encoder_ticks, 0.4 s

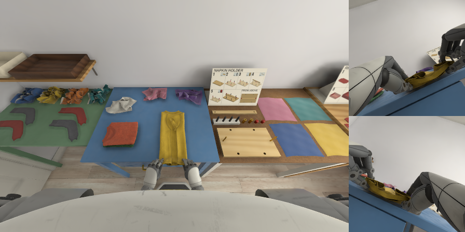R joints -12 31 -66 91 -113 -59 141, 311 -54 808, 75 31 -58, 61 1 80, 0, tips 17 40 133, 18 58 134, 7 48 68, -11 47 60. L joints -13 33 -65 91 -114 -59 143, 311 76 807, 76 -30 -58, -60 0 -80, 0, tips 17 -43 136, 19 -59 137, 7 -48 69, -11 -45 61. Torso joints 840. Base. Head 0 54. Camera 124 0 1529, 59 0 -81, 0 -100 0
1911,2405,1292,3079,759,1381,3649,0,17,40,133,18,58,134,7,48,68,-11,47,60,1901,2428,1306,3086,753,1377,3673,0,17,-43,136,19,-59,137,7,-48,69,-11,-45,61,840,0,0,2048,2049,2663

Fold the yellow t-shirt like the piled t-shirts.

1881,2422,1339,3211,860,1484,3531,0,18,54,128,21,45,129,7,48,68,-11,47,60,1872,2451,1353,3224,859,1482,3548,0,20,-64,128,22,-37,128,7,-48,68,-11,-45,61,840,0,0,2048,2048,2663
